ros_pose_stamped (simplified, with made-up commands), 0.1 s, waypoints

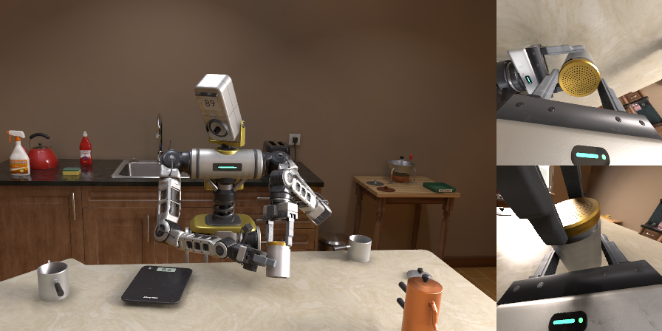R 589 124 83, 69 73 2, 65 -63 44, 73. L 557 129 140, 49 -9 -87, 74 56 36, 72. Base. Camera 1779 -145 661, -97 13 -22, 13 99 4
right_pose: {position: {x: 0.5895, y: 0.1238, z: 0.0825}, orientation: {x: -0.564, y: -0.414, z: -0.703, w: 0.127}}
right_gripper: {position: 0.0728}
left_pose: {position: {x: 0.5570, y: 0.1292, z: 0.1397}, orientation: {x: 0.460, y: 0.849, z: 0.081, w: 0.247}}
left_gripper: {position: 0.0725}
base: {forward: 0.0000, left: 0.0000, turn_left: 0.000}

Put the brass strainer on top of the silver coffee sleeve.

right_pose: {position: {x: 0.5893, y: 0.1237, z: 0.0827}, orientation: {x: -0.564, y: -0.414, z: -0.703, w: 0.127}}
right_gripper: {position: 0.0627}
left_pose: {position: {x: 0.5606, y: 0.1280, z: 0.1350}, orientation: {x: 0.620, y: 0.741, z: 0.127, w: 0.227}}
left_gripper: {position: 0.0625}
base: {forward: 0.0000, left: 0.0000, turn_left: 0.001}
